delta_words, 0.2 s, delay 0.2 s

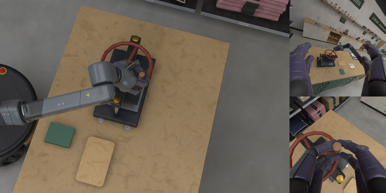R 96 1699 779, 55 78 30, 48 0 -88, 0, tips 22 -9 176, 22 7 175, -22 15 177, -22 1 170. L -328 1310 1230, 77 17 -62, -51 -43 -74, 151, tips 22 88 176, 22 -88 176, -22 -88 176, -22 88 176. Camera 1998, 6 92 38, 100 -7 0

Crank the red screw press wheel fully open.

R right 39 up 2 away 65 tipaway 1 ccw 1 tipright 2t500505498i500502500m500495499r500486506 L away 1 tipaway 0
